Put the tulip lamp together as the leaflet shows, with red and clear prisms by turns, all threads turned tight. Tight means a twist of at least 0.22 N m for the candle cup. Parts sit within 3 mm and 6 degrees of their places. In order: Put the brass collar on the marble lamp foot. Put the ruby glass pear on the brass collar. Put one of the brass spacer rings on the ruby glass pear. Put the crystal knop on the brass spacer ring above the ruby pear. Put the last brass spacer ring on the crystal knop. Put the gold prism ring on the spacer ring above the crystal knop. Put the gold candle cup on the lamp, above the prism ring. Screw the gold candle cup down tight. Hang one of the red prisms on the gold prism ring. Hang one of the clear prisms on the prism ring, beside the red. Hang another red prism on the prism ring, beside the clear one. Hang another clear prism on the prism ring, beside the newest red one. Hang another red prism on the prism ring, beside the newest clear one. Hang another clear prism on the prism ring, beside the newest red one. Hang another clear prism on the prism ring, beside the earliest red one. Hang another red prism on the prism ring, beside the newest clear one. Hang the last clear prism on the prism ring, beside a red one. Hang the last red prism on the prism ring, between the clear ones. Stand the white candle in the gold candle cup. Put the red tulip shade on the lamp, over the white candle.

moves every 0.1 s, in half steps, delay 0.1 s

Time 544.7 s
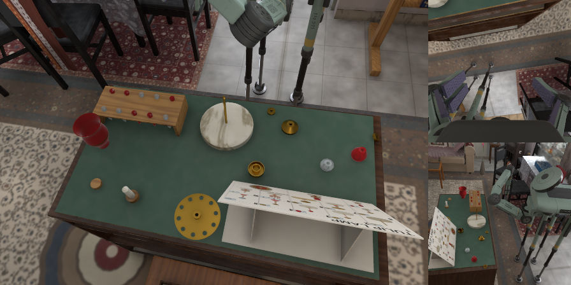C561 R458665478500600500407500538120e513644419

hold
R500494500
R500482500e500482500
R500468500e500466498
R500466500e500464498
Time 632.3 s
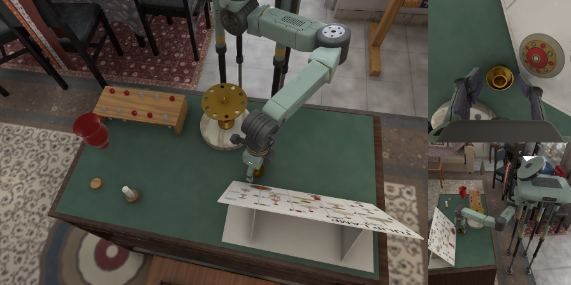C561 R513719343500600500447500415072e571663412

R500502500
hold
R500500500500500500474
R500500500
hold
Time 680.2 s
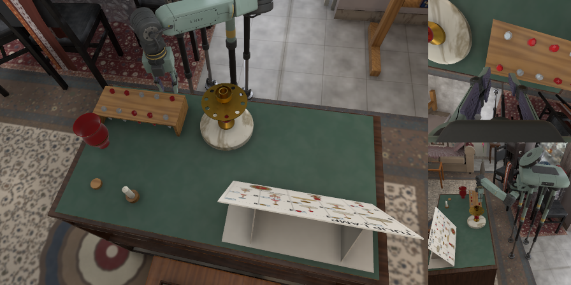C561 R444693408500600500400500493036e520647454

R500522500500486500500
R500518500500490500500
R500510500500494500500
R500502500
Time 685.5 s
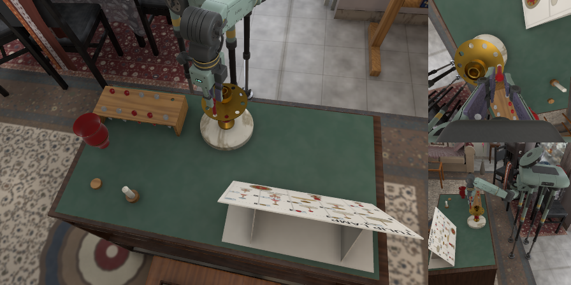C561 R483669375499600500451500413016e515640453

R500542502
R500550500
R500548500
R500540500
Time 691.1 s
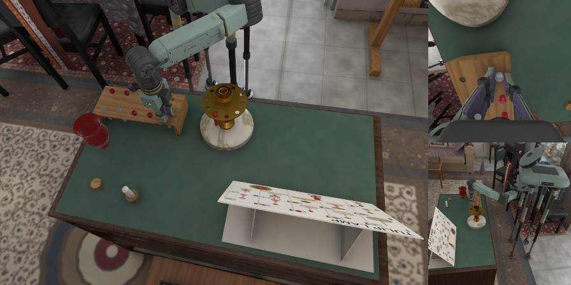C561 R440702389500600500467500406017e510647444

R500430500
R502412498500498500500
R512408498500494500500
R529416496500488500500
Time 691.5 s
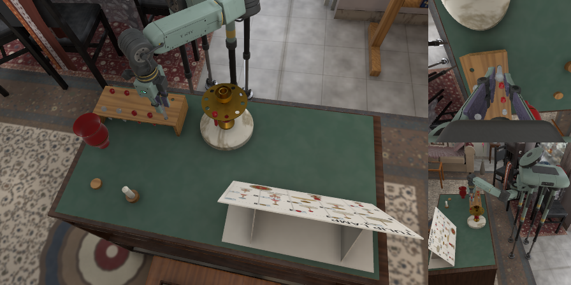C561 R441684388500600500469500405017e508640446

R556432490500482500500
R579440485500478500500
R589448483500478500500e521494525
R593450483500476498500e520504517
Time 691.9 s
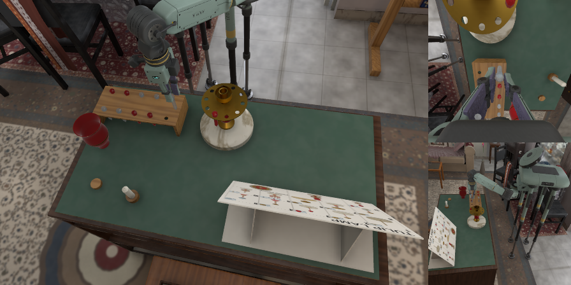C561 R456670386499600500483500401017e512636452

R589454485500476498500e516504512
R581460485500480498500e511504508
R565478487500486498500
R548498491500490498500
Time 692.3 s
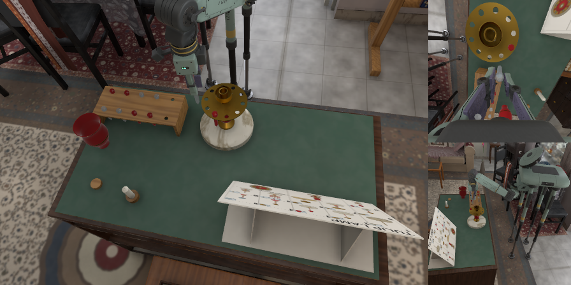C561 R474661383499600500498500400017e515637455

R527512494500492498500
R510518497
R500514500
hold
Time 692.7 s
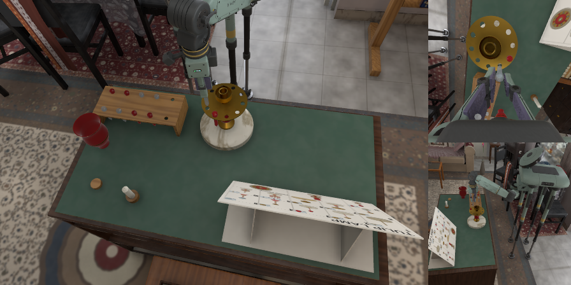C561 R478664382500600500502500400017e516638455

R500500500
hold
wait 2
R498508498
R498518498500500502500
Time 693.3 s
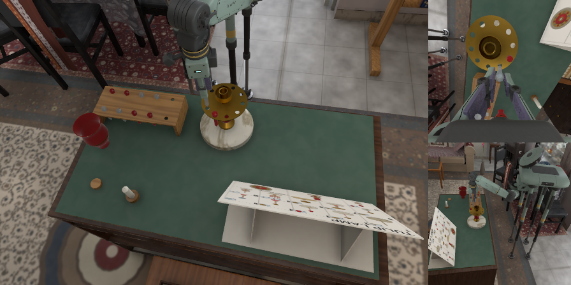C561 R478665382500600500502500400017e516639455

R498526498
R500530500
R500542500
R500552500
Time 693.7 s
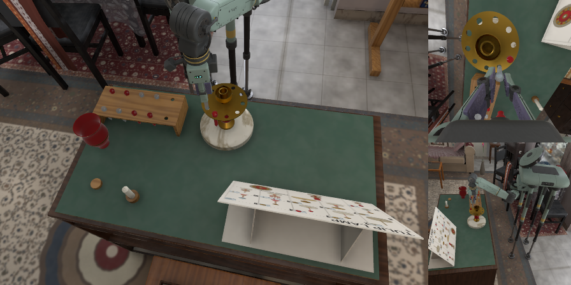C561 R477672382500600500502500400017e519642456

R500550500
R500538500
R500526500
R500518500
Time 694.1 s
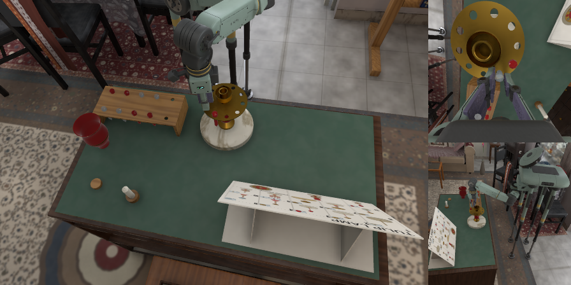C561 R477681382500600500502500400017e521647456

hold
hold
hold
hold
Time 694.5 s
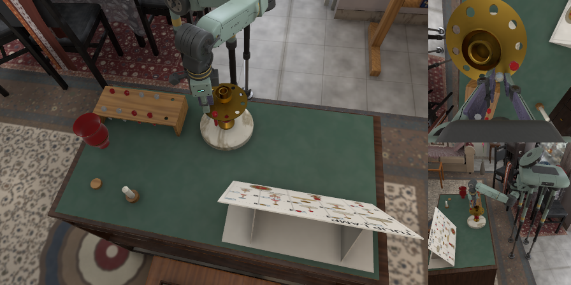C561 R477682382499600500502500400017e522647456

R500500500500500500510
R500500500500500500507
hold
hold
hold
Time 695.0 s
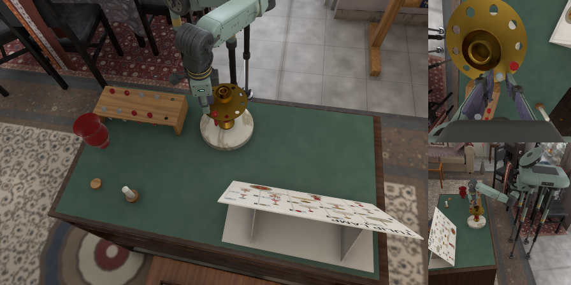C561 R477682382499600500502500400024e522647456

hold
R500482500
R500462500498500500512
R496446501498504500500
R487442504500506500500
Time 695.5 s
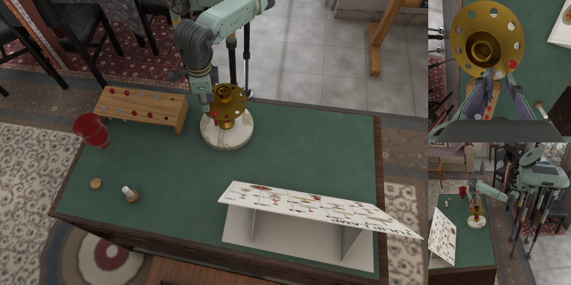C561 R477677382500600499502499400025e520644456

R463462507500510500500
R442490512500512500500
R421514515500518500500
R406528519500522500500
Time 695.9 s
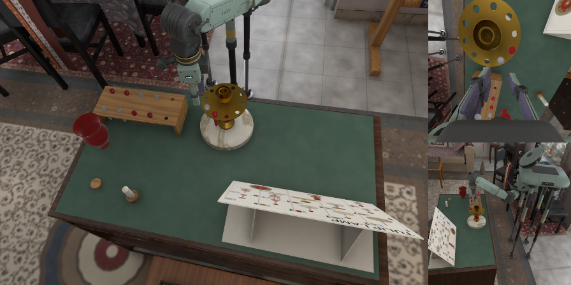C561 R468670383499600499493499400036e516641453

R402536520502524500500
R402536520502524500500
R404536518500524500500
R406538519500524500500
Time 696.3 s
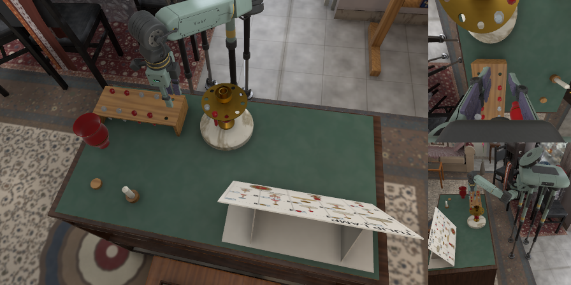C561 R446678388500600500475500403036e509644445

R415542518500522500500
R423546515500520502500
R448550511500514502500
R475550506500510502500
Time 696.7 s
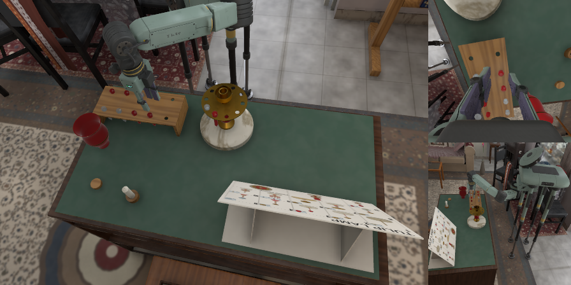C561 R428688391500600500460500408036e502648438

R490538503500508502500
R496526499
R500512500500502500500
hold
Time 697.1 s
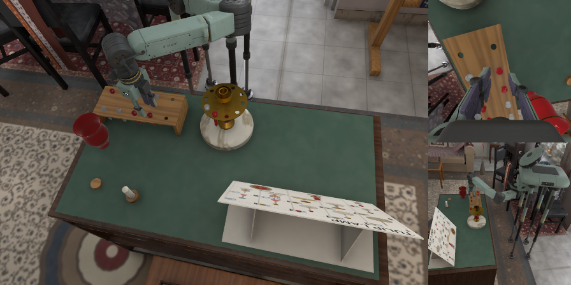C561 R426696392500600500456500410036e503651437

hold
R500500500
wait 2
R500512500
R498526500
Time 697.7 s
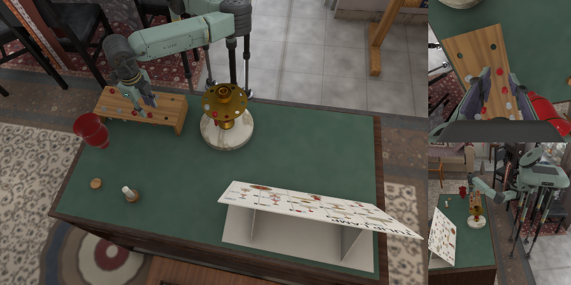C561 R426697392500600500455500411036e503651437

R498530498
R500528498
R500520500
R500512500
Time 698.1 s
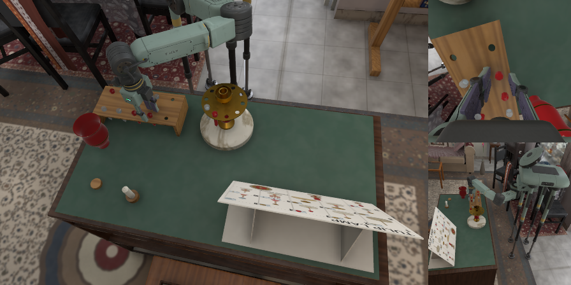C561 R426702392500600500455500410036e503654436

R500508500
hold
hold
R500498500500500500478
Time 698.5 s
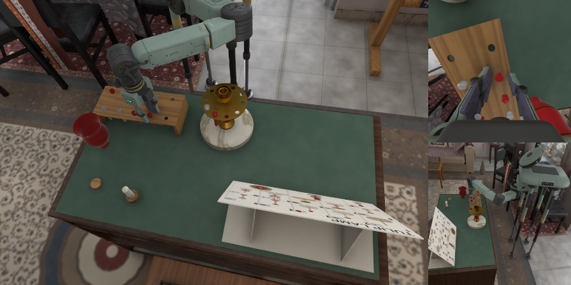C561 R426703392500600500455500410036e504655436

hold
R500500500
hold
hold
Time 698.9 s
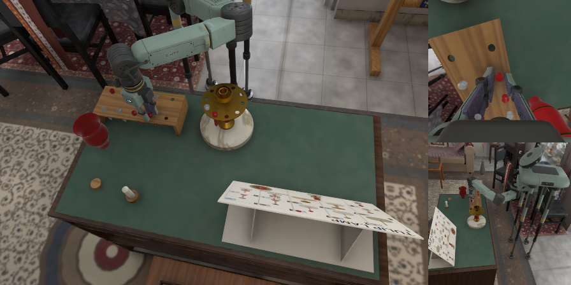C561 R426703392500600500455500411017e504654436

hold
hold
hold
R500480500
R500458500
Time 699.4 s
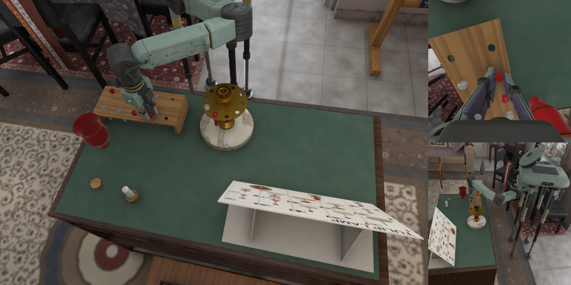C561 R426702391500600500455500410016e503654436

R500430500
R502410500
R512404500500502500500
R530416500502504500500
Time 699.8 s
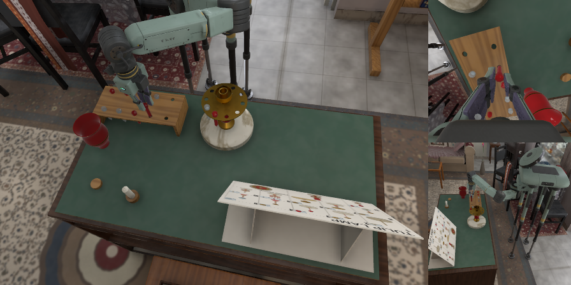C561 R427684392500600500455499411016e501646438

R559432498502506500500
R585446496500508498500
R600454496500508498500
R601458499500508500500
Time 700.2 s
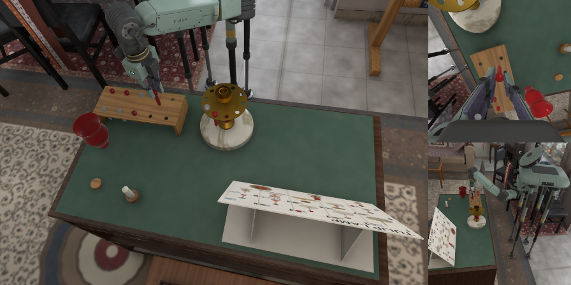C561 R446669391500600500450500414016e508642445

R599462498500508500500
R602462497500508498500
R593466497500508498500e526476544
R587472498500506498500e521466548
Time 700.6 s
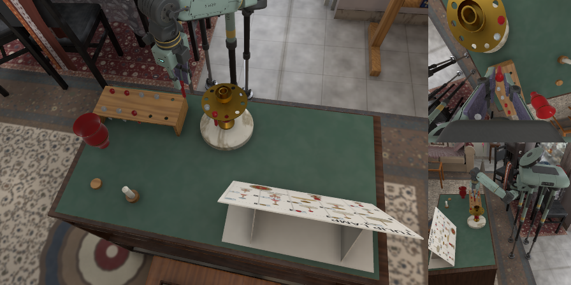C561 R466662391499600500445500417016e517640454

R567490500500504498500e519484535
R551508497500504500500
R527518498
R508520499
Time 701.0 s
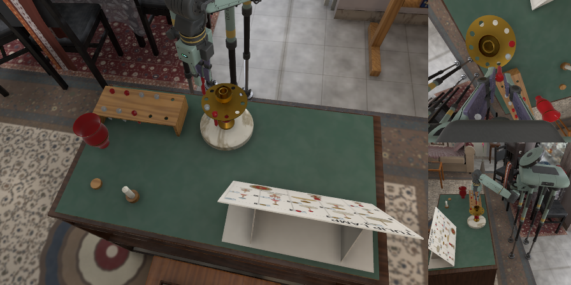C561 R477663390499600500442499418016e521640460

R500514500
hold
hold
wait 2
R498508500
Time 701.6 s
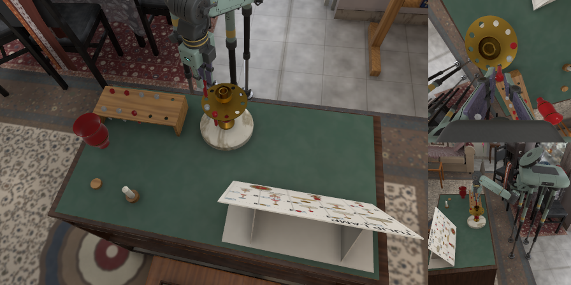C561 R477664390500600500442500418016e521641460

R496518499
R498526500
R500530500
R502542500
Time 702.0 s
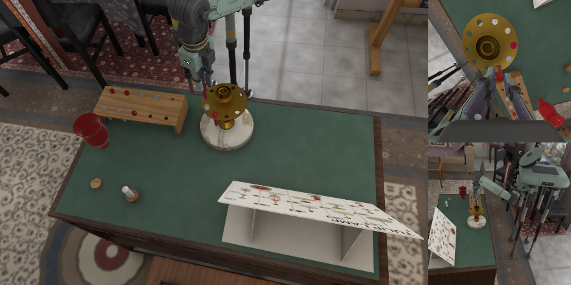C561 R477669390500600500443500418016e523643460

R500550500
R500548500
R500540500
R500528500
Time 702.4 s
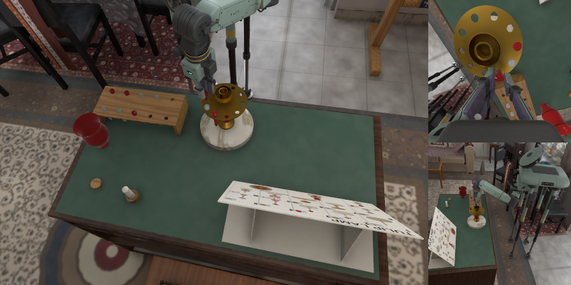C561 R477679390500600500442500418016e525649460

R500516500
R500506500
hold
R500500500
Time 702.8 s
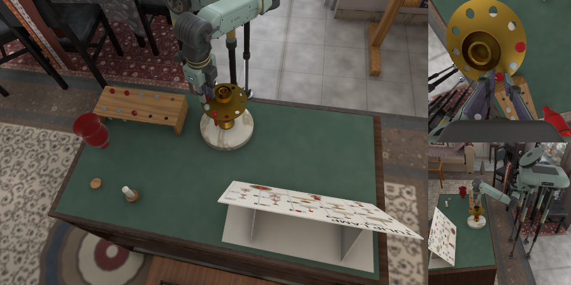C561 R477682390500600500443500418016e526650461

hold
R500500500500500500507
hold
hold
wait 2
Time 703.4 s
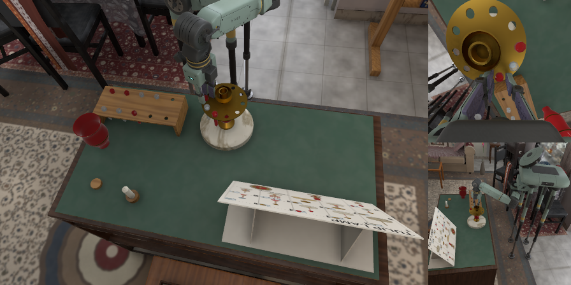C561 R477682390500600500443500418023e526650461

hold
R500482500
R500462500500500500512
R495448503500502500500
R489444506500506498500
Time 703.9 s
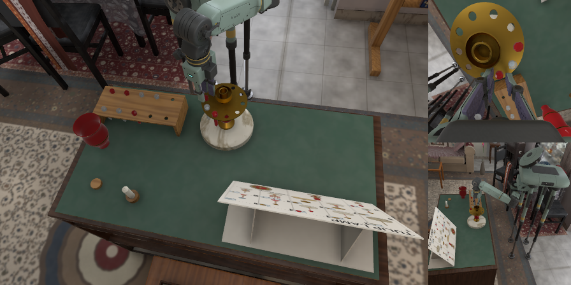C561 R477677391500600500442500418027e524646460

R468462514500510498500
R446488523500514500500
R429514532500518500500
R418528537500520500500
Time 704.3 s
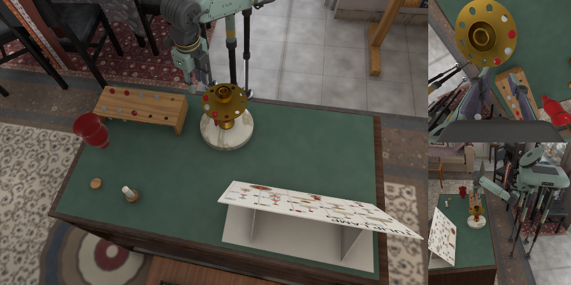C561 R468671394500600500435500424035e521644458

R413534540502522500500
R413538540502524500500e483506475
R413538540500526502500e478504473
R413536540500524502500
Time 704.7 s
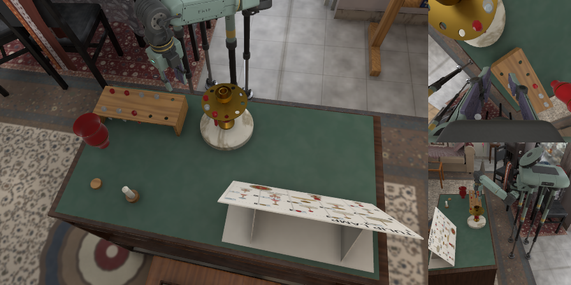C561 R448678403501600500423501436035e517645452

R422540535502522502500
R433548531502520500500
R457550520502514500500
R476548511500510502500
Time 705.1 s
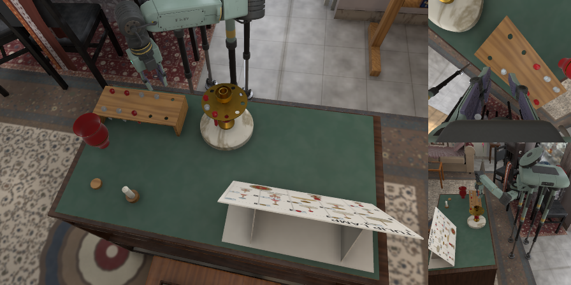C561 R432688411501600500414501450035e512648445

R489538505500508502500
R498524502
R500512500
hold
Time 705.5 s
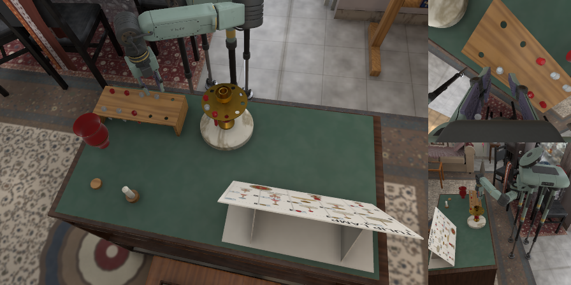C561 R430695411501600500411500454035e512651444

hold
R500500500500502500500
hold
R500500500500500500500
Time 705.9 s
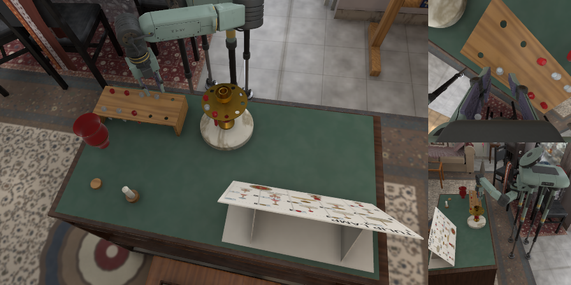C561 R430696411500600500411500454035e512652444

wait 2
R500512498
R500526498
R500530500
R500528500
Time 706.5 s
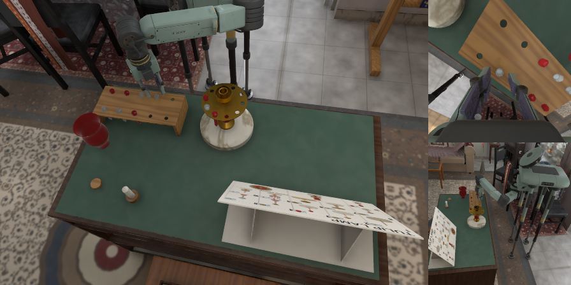C561 R430699411500600500411500454035e513654444

R500522500
R500514500
hold
hold
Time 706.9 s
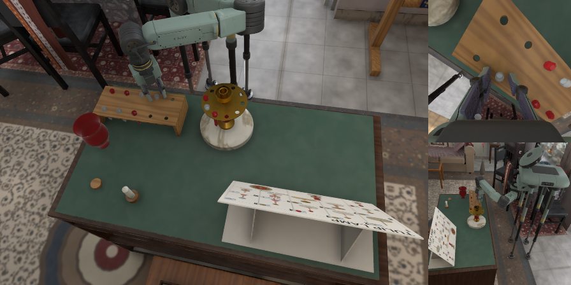C561 R430703411500600500411500454035e513655443

R500500500500500500479
hold
hold
hold
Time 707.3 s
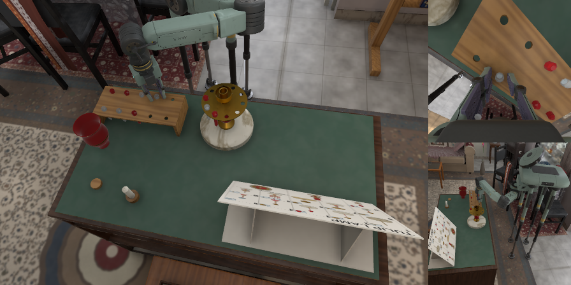C561 R430703411500600500411500454019e513655443

hold
hold
hold
R500500500500500500497
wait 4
R500482500
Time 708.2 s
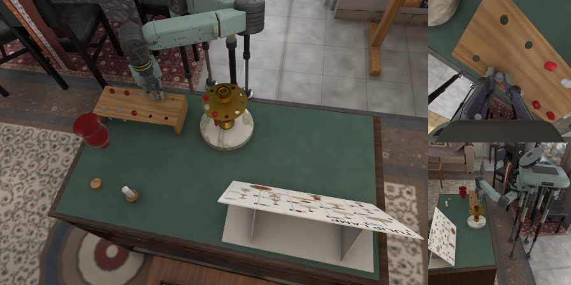C561 R430703411500600500411500454016e513655443

R500462500
R500440500
R500422498
R507414497
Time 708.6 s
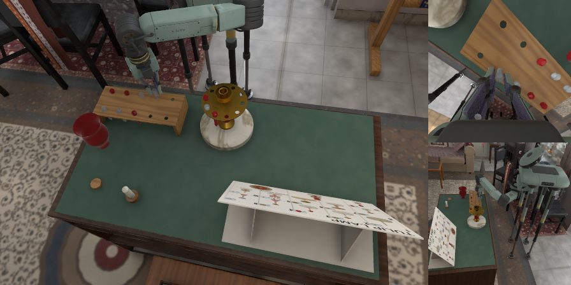C561 R430691411500600500411500454016e512650444

R517416496500502500500
R540430490500504500500
R565444483500506500500
R582456480500508500500e533492537
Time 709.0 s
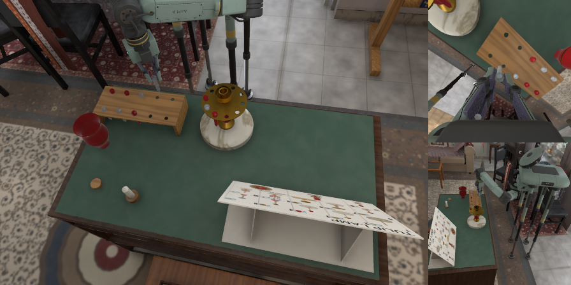C561 R439675409500600500410500457016e514645449

R588464476500506500500e535474554
R588466476500506500500e529476551
R588464476500508498500e523492536
R588466476500508498500e519492533
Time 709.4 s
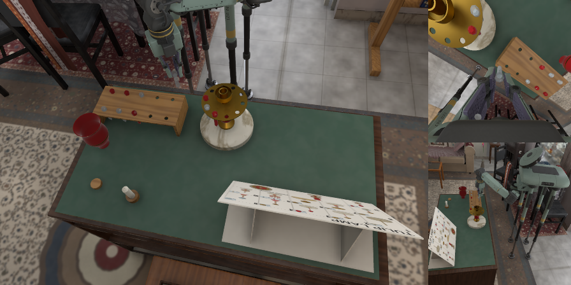C561 R459666404499600500407500462016e521642459

R588468476500506498500e518492531
R582470480500504498500e513496522
R571478482500504500500e512498518
R553498485498504500500e510502514
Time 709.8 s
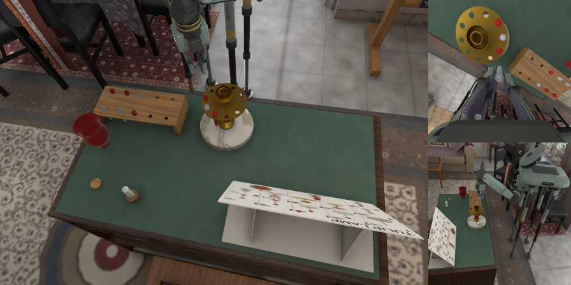C561 R477660400499600500406499466016e524641464

R536516491498504498500e510498518
R519522495500502498500e508498515
R506518499
R500510500
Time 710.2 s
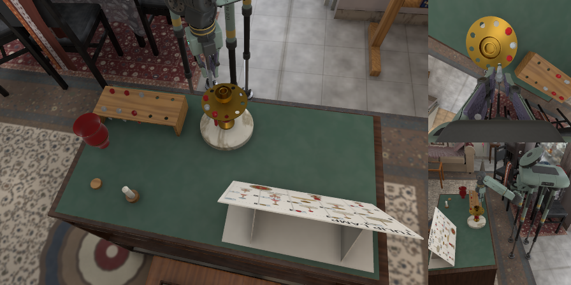C561 R482664398500600500405500468016e526641467

R500504500
hold
hold
hold
R498508500
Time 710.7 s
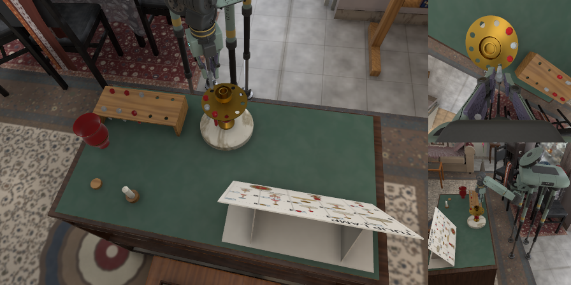C561 R482664398500600500405500467016e526641467

R496518501
R498526502
R500530500
R500542500e506498513
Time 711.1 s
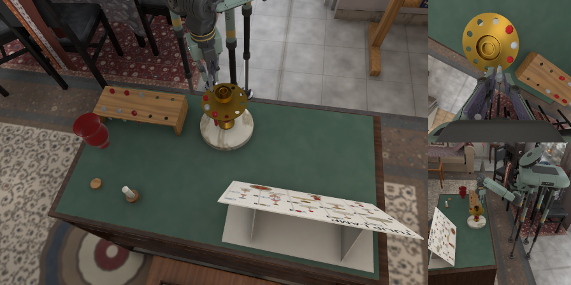C561 R481670398500600500405500467016e528644467

R500550500e507494519
R500548500e508506511
R500540500
R500530500
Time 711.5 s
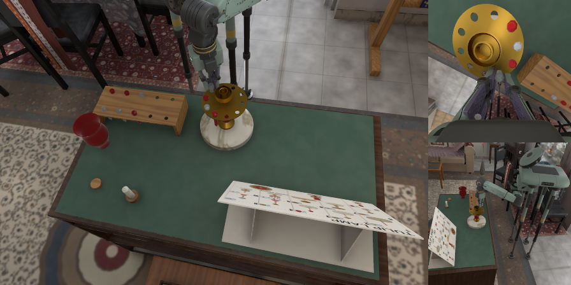C561 R481680398500600500405500467016e529645470

R500518500
hold
R500502500
hold
